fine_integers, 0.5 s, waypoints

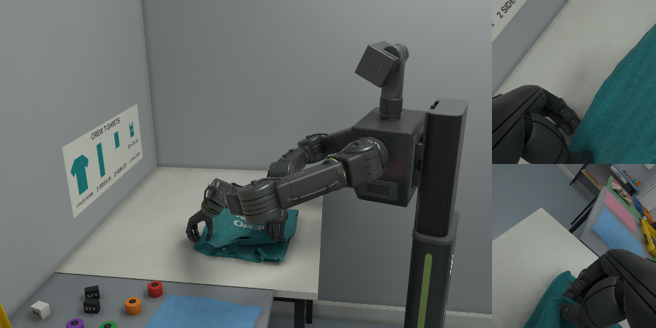R 309 220 57, 0 0 -100, -26 97 0, 0, tips 13 33 103, 17 44 105, 4 45 105, -11 40 102, -24 42 92. L 565 270 20, -6 0 -100, -100 -3 6, 27, tips 13 -21 104, 18 -59 106, 3 -61 105, -10 -58 102, -23 -59 92. Base. Camera -241 1410 775, 46 -82 -34, -88 -48 -3
30856,21951,5704,-4060,31146,-26,0,1264,3262,10350,1715,4443,10494,368,4515,10511,-1055,4026,10236,-2360,4183,9217,56505,26996,2008,22236,-21602,-652,2670,1276,-2051,10429,1771,-5910,10554,328,-6051,10508,-1030,-5763,10243,-2328,-5894,9151,0,0,0

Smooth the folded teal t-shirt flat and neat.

30855,21960,5709,-4061,31150,-53,0,1380,4475,9853,1716,3798,10262,381,4152,10359,-1026,4063,10172,-2353,4179,9217,55516,26945,2006,22133,-21505,-818,775,1382,-3482,10130,1770,-4842,10359,345,-5337,10408,-1030,-5055,10245,-2332,-5268,9152,0,1,0
